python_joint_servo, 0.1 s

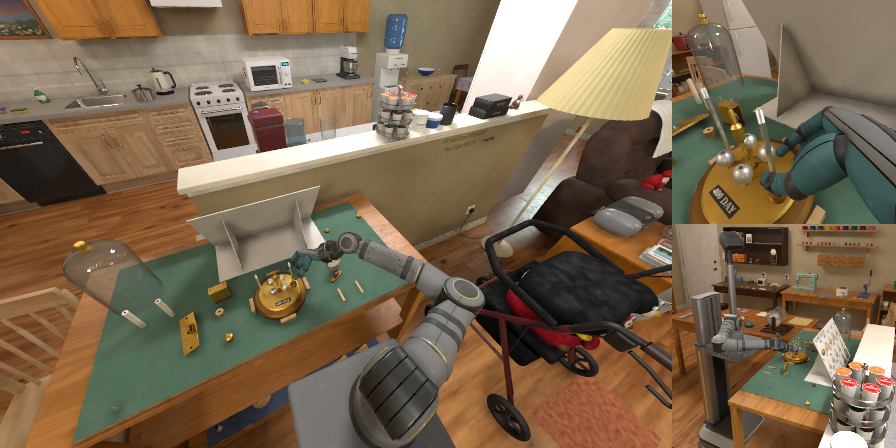R joints 76 98 86 112 -56 43 12, 461 102 100, -31 71 -63, 92 40 0, 11, tips 13 23 104, 13 57 105, 6 37 61. Torso joints 584. Base. Camera 17 128 712, 68 -27 -68, -37 -93 0
arm.servo_j([1.319, 1.716, 1.505, 1.954, -0.971, 0.754, 0.204])
arm.gripper.move(0.011)
arm.move_thumb(0.013, 0.023, 0.104)
arm.move_index(0.013, 0.057, 0.105)
arm.move_middle(0.006, 0.037, 0.061)
torso.move(0.584)
base.move(0.000, 0.000, 0.000)

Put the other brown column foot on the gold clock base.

arm.servo_j([1.318, 1.695, 1.535, 1.961, -0.954, 0.768, 0.227])
arm.gripper.move(0.016)
arm.move_thumb(0.013, 0.020, 0.104)
arm.move_index(0.013, 0.058, 0.105)
arm.move_middle(0.006, 0.037, 0.062)
